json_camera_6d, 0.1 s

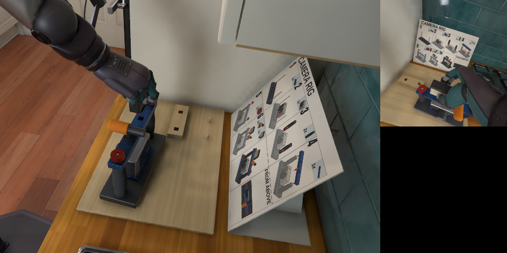R -115 -71 683, 0 43 90, 96 24 -11, 18, tips 15 29 124, 24 62 126, 6 63 125, -10 43 56, -22 42 51. Camera 643, 10 -73 -68
{"arm": {"position": [-0.115, -0.071, 0.683], "rotation": [0.263, -0.869, 0.419, 0.965, 0.239, -0.110], "gripper": 0.018, "thumb": [0.015, 0.029, 0.124], "index": [0.024, 0.062, 0.126], "middle": [0.006, 0.063, 0.125], "ring": [-0.010, 0.043, 0.056], "little": [-0.022, 0.042, 0.051]}}

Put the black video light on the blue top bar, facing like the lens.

{"arm": {"position": [-0.114, -0.069, 0.685], "rotation": [0.264, -0.869, 0.419, 0.965, 0.240, -0.109], "gripper": 0.004, "thumb": [0.019, 0.058, 0.113], "index": [0.021, 0.046, 0.120], "middle": [0.005, 0.049, 0.120], "ring": [-0.010, 0.044, 0.056], "little": [-0.021, 0.042, 0.051]}}
